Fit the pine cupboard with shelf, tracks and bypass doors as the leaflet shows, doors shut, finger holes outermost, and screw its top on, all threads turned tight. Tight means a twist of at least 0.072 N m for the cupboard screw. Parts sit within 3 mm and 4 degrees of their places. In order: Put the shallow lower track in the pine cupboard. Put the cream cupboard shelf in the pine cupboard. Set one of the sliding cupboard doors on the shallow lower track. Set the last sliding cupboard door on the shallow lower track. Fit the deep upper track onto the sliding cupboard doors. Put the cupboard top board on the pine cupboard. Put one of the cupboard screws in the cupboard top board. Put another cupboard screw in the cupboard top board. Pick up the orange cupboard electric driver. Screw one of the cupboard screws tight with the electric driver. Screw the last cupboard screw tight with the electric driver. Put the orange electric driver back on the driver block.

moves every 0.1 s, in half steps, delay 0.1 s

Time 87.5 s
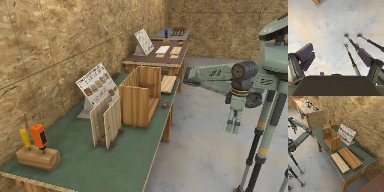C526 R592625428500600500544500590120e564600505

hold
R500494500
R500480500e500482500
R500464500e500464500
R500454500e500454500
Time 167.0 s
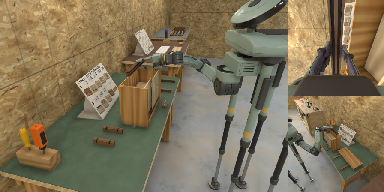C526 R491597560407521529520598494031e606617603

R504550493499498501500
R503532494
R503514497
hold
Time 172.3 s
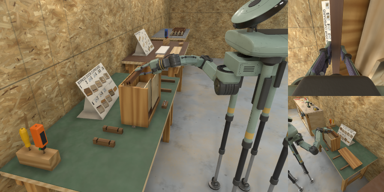C526 R489609559409531526530595491023e608610602

R503508500505500515500e490592493
R500512500500500506530e493552493
R500508500e496524496
Re499508499
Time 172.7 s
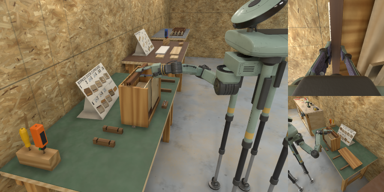C526 R490612559406521527520598494025e608628602

R500500500
hold
hold
hold
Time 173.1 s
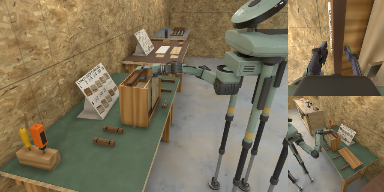C526 R490612559406521527520598494052e608630602

hold
R500500500501500499500
R500500500498500490500e489502500
R500500500494500480500e474500498
R500502500489500468500
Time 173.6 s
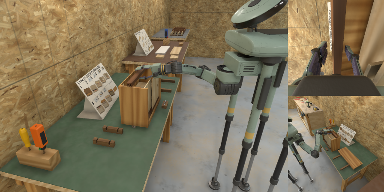C526 R490612559407523527523597494054e607629602

R499502501487500455500
R499500501484500441500
R499498499482500434500e434404485
R499496499479500429500e437388477
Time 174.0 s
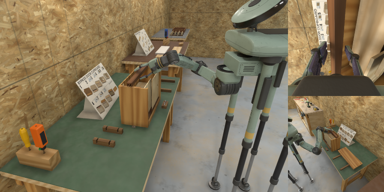C526 R490612559419554524552584485053e598618601

R499496499478500427500
R497496500479500429500e426410456
R496498499481500430500e433402446
R497496500484500441500e437426447
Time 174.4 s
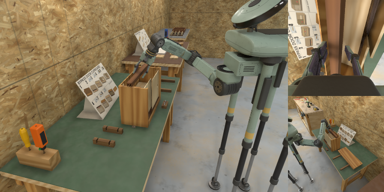C526 R489611559459591512587542475053e582597594

R497496500486500454500
R496500502490500466500e452482463
R499502501495502479468e472480474
R500500500498502490500
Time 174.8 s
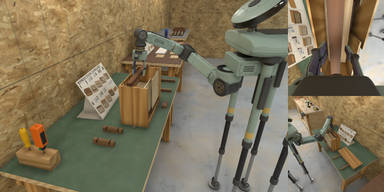C526 R488611559495600501596505473054e570586584

hold
hold
hold
hold
